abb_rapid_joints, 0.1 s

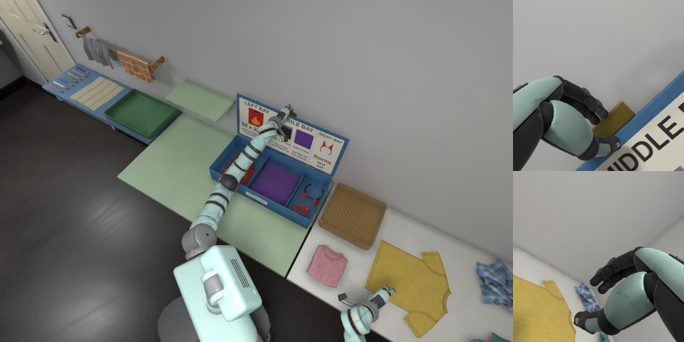R joints 44 54 -16 126 56 -98 78, 547 -238 312, 50 0 -87, 87 1 50, 35, tips 12 16 105, 18 63 106, 3 63 105. L joints 58 54 7 66 29 -59 37, 679 583 421, 61 35 -71, -62 -36 -70, 26, tips 13 -21 105, 18 -57 105, 3 -60 106. Torso joints 262. Base. Camera 60 -181 1385, 28 48 -83, 87 -49 1
T_ROB_R: MoveAbsJ [44.1,54.2,-16.4,125.9,55.5,-97.7,78.1], vmax, fine, tool0;
T_ROB_R: g_MoveTo 35.0;
T_ROB_R: Set_thumb [12.4,15.6,104.5];
T_ROB_R: Set_index [18.1,63.1,105.6];
T_ROB_R: Set_middle [3.4,63.2,105.2];
T_ROB_L: MoveAbsJ [58.1,53.9,6.6,66.0,28.5,-59.4,37.0], vmax, fine, tool0;
T_ROB_L: g_MoveTo 25.7;
T_ROB_L: Set_thumb [12.8,-20.6,104.6];
T_ROB_L: Set_index [17.9,-57.4,104.8];
T_ROB_L: Set_middle [3.1,-60.3,105.5];
Set_torso [262.2];
Set_base [0.0,0.0,0.0];

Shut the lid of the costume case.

T_ROB_R: MoveAbsJ [44.3,54.1,-16.5,125.7,55.5,-97.9,78.1], vmax, fine, tool0;
T_ROB_R: g_MoveTo 35.2;
T_ROB_R: Set_thumb [12.6,15.3,104.5];
T_ROB_R: Set_index [18.0,63.3,105.6];
T_ROB_R: Set_middle [3.5,63.3,105.2];
T_ROB_L: MoveAbsJ [58.4,54.1,6.8,66.4,30.5,-62.6,36.8], vmax, fine, tool0;
T_ROB_L: g_MoveTo 10.9;
T_ROB_L: Set_thumb [13.1,-20.9,105.0];
T_ROB_L: Set_index [17.9,-58.4,105.8];
T_ROB_L: Set_middle [3.2,-49.4,102.6];
Set_base [0.1,-0.2,0.0];
